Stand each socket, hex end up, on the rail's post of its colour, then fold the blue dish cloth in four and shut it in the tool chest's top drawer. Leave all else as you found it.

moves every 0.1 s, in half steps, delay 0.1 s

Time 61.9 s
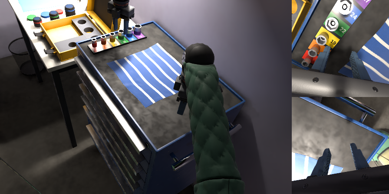C549 R546655383500600499462499408044e536616256 L487654489500600500587500451045e360599509

R494520604502544498500 L544498460500444500500
R494522604502546498500 L544498462500442500500
R494530600502546498500 L541502463500442498500
R493536596502544500500 L539508467500442498500
R493536576500536500500 L532516470500444500500e553496493
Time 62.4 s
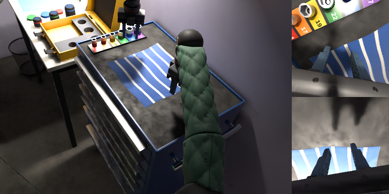C549 R545662411500600500429500430044e534618283 L498655480500600500600500501045e373598508

R494528554500526498500 L530524472500444500500
R499514524 L523530477500444498500
R499502506502504498500 L519536478500446498500
L514534484500454500500
L510528489500466500500
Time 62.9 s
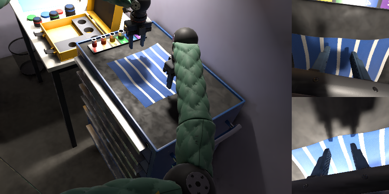C549 R544668421500600500418500442044e531621295 L505664474500600500588500548045e382598507

L505514495500482500500
hold
hold
R499496496
hold
hold
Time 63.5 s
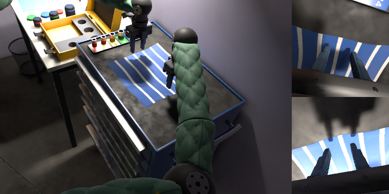C549 R544668421500600500419500442044e531621295 L506667474500600500582500558045e384600506

R499496496
R497494495 L501498496
hold
hold
hold
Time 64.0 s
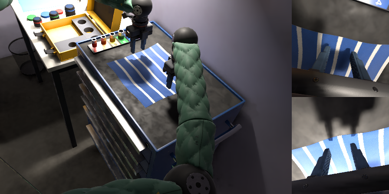C549 R544667421500600500419500442044e531621294 L507667473500600500582500557045e384600506

R498512500 L497510495
R498526502 L495526493
R496534501 L495534493502498500500
R498528500 L497528495
R498524498 L497524495
R498518498500500500490 L497518495500500500489e514508498
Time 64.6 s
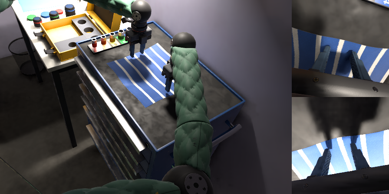C549 R544674422500600500419500442044e531624295 L506673473500600500581500558045e385602506

R499510496 L496510497e512500498
R499500496500500500484 L498500500500500500479e512500498
hold
R501500496500500500490 L498500500500500500490
R501500496 L496500499
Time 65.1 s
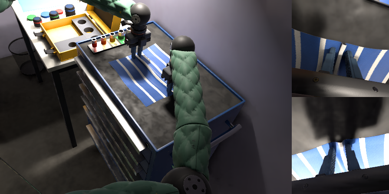C549 R544676421500600500419500442023e531626295 L506676473500600500581500558023e385602506

R501498494500500500494 L496500501500500500493
R501498494500500500494 L496500501500500500494
R501500494500500500495
hold
hold
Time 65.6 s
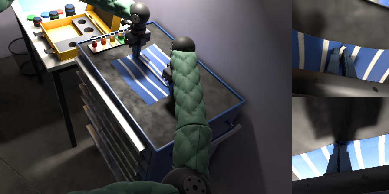C549 R544676421500600500419500442003e531626295 L505676473500600500581500558008e384602507

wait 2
R501496496e494502513 L498496500e514502498
R501484496e494492513 L498486500e514490498
R501468496e494474513 L498468500e514474498
R499450496e496460514 L496450497e514460498
R499440496e496458514 L497440495e514458498
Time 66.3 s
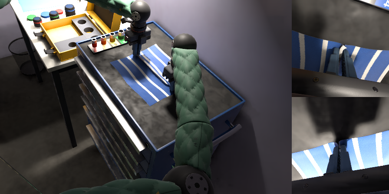C549 R545673421500600500419500442003e531623294 L505672474500600500581500558008e384599507

R499448496e496464516 L497448495e514466498
R499458496e494470515 L498458498e516472498
R498460498e494468515 L500460498e516468498
R500458498e494464515 L500456498e516464498
R498454498e494462515 L498452498e514460498
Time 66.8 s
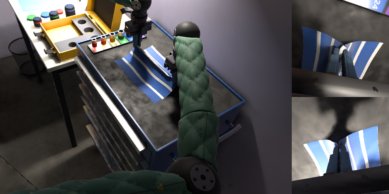C549 R544661421500600500419500442003e531612294 L505661474500600500581500558008e384589507

R499452496e494462515 L496450497e514458498
R499452496e494460515 L496452497e516456498
R499464496e494466515 L496466497e519462497
R498480498e494482517 L498482498
L500492498
